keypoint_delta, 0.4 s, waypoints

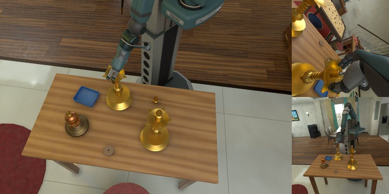R -125 775 570, -35 93 11, -38 -4 -92, 56, tips 15 12 124, 21 82 125, 4 83 126. Base. Camera 1033, 2 87 49, 100 -2 0

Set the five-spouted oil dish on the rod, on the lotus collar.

R502499499502500505498500495t500496500i500503500m500500500 B500500500
